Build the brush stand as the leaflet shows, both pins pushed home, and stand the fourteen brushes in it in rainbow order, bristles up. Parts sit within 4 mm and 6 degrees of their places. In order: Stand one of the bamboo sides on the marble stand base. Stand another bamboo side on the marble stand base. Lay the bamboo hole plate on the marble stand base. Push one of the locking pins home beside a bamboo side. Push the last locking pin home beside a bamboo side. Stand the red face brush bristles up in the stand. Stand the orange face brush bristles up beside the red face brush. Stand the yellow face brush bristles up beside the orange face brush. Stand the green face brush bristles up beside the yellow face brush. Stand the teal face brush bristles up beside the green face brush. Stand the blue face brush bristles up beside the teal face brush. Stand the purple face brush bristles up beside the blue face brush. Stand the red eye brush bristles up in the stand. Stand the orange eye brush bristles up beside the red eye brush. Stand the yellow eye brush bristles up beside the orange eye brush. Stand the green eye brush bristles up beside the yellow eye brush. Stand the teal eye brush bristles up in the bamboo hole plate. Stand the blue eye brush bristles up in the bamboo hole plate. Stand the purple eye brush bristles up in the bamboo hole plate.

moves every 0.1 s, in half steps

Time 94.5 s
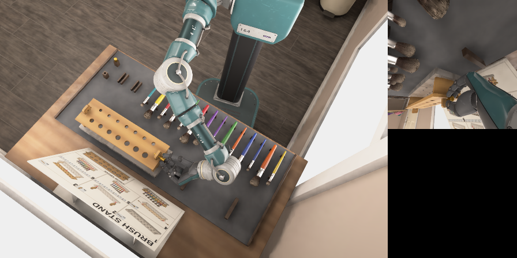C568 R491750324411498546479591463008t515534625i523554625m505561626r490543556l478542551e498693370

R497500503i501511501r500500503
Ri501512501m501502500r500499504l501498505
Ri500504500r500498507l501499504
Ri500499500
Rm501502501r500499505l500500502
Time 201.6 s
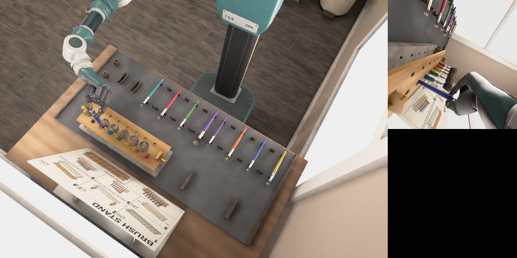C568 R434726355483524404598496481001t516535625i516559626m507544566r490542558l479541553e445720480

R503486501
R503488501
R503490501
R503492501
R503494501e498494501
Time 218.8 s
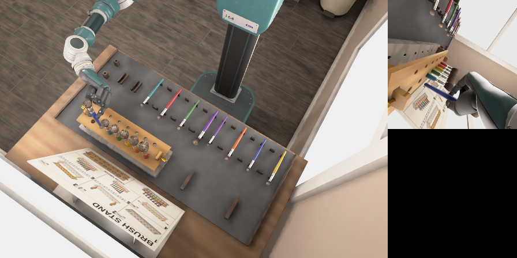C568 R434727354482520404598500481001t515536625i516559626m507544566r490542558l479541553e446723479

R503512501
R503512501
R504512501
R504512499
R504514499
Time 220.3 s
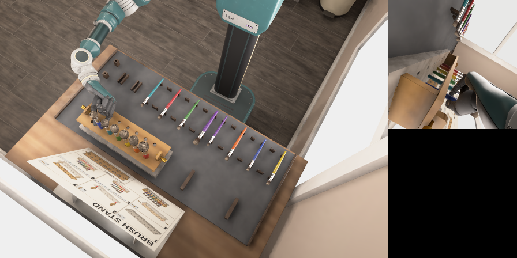C568 R435743354481521404598503481001t515536625i516559626m507544566r490542558l479541553e450729478

R503504501
hold
hold
hold
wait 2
R504498501501504502500
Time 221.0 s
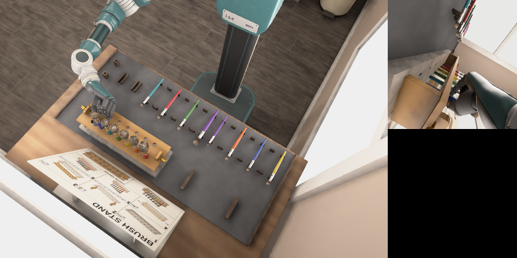C568 R435744354481521404598503481001t515536625i516559626m507544566r490542558l479541553e450729478

R504498501500508500500
R504498501500510500500
R504496501500510500500
R504498501500508500500
hold
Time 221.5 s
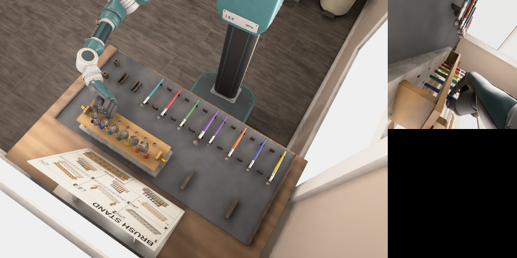C568 R435744354473522406596503473001t515536625i516559626m507544566r490542558l479541553e450729480

hold
hold
hold
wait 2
R504500501
R503502501
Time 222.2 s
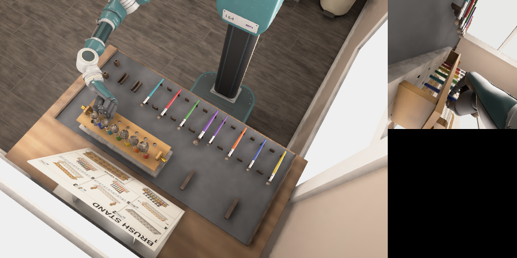C568 R435744354473522406596503473001t515536625i516559626m507544566r490542558l479541553e450729481

R502504499
R502506499
hold
R503504501500502500500
hold
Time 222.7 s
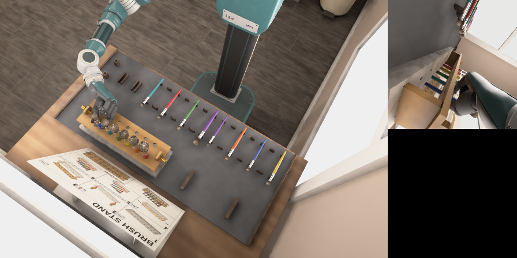C568 R435746354473522406596503473001t515536625i516559626m507544566r490542558l479541553e451730480

hold
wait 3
R503502501
R503506501
R504506501
R504504501
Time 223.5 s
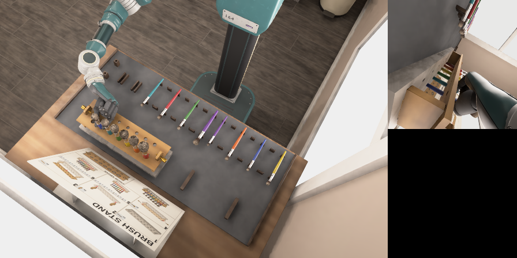C568 R435747354473522406596503473001t515536625i516559626m507544566r490542558l479541553e451731480

hold
hold
hold
Rt501503499i501496499
Rt500499500i500499500
Ri500501500
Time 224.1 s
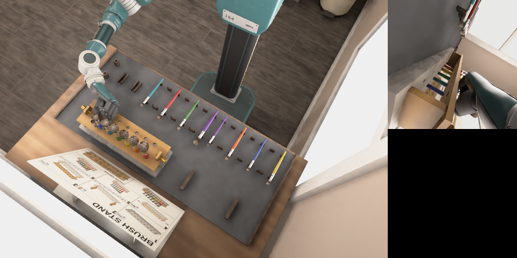C568 R435748354473522406596503473003t515534625i516560626m507544566r490542558l479541553e451731480

Rt500499500i500502500
Rt500498500i500502500
Rt500497500i499503500
Rt500496500i499504500m500500502r500500502l500500502
Ri500503499r500499504l500500503
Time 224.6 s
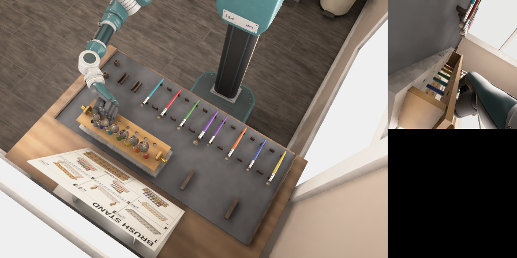C568 R435747354473522406596503473009t515530625i515564626m507544567r490541560l478541554e451731480

Rm500500502r500499504
Rm500500502r500499505
Rm500500502r500499503l500500502
Rm500500502r500500502
Rm500500502r500500501
Rm500500502r500500501l500499501
Rm499500502
Rm499500502
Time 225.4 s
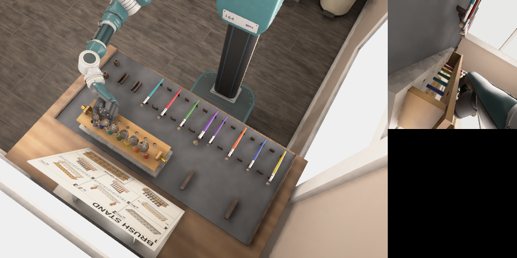C568 R435747354473522406596503473010t515529625i516565625m506544572r490540566l478540558e451731480

Rm500500502l501499501
R504498507m500500502
R508496516
R510490530i500499500m500500501
R515484544
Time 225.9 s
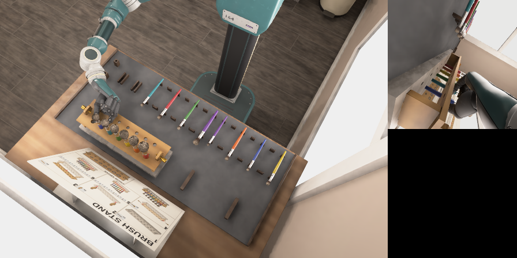C568 R436747357473522406596503473010t515529625i516565625m506544574r490540566l479539559e452730484

R531476547506500498500e504484549
R556472542516502492500e494462551
R575470534525502487500e474430542
R584472522530502483500e462410525
R585476514532502483500e465420503
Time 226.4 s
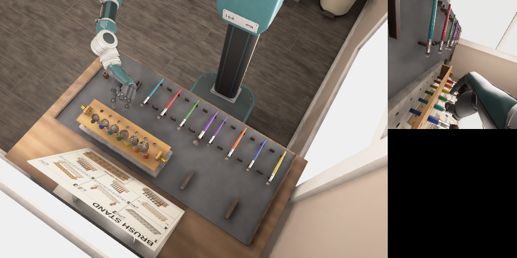C568 R453740368474542413596499471010t515529625i516564625m506544574r490540566l479539559e447715495

R582480510532504483500
R578486505532504483500
R573492497532504481500
R567498486533504480500
R561504479534504482500
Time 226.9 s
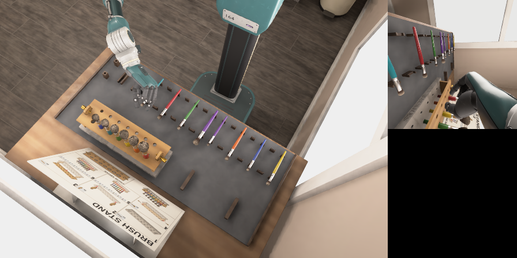C568 R472739367481569431594492466010t515529625i516564625m506544574r490540566l479539559e442709487

R559506476532504483500
R559508474532504481500
R559508474532504481500
R557508474532504483500
R557510474530504483500
